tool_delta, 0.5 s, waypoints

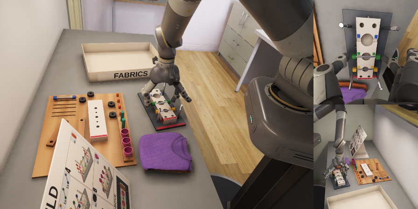R 92 539 700, 5 100 2, 93 -6 36, 93, tips 0 -59 176, 30 116 164, 0 57 178, -30 114 166. Camera 588, 9 62 78, 99 -14 0

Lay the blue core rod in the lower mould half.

R500501487500500500501t500499500i500508493m500500500r500510491
